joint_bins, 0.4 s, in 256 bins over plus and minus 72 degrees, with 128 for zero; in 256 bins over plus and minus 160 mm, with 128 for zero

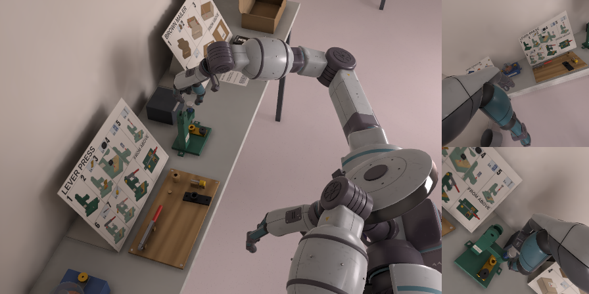R joints 111 84 -57 106 70 -78 25, 697 -584 169, -1 -15 -99, 99 -11 1, 20, tips 21 30 153, 22 86 155, 9 54 89. L joints 161 45 -63 141 110 -107 99, 392 88 346, 0 0 -100, -100 0 0, 119, tips 21 14 152, 30 -130 154, 6 -130 154. Torso joints 279. Base. Camera 497 734 1460, 4 -65 -76, -100 -6 -1

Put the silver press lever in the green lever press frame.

135 127 124 127 129 126 127 43 128 128 128 128 128 128 128 128 129 128 128 128 128 128 128 128 255 128 128 128 128 128 128 128 128 128 129 128 128 128
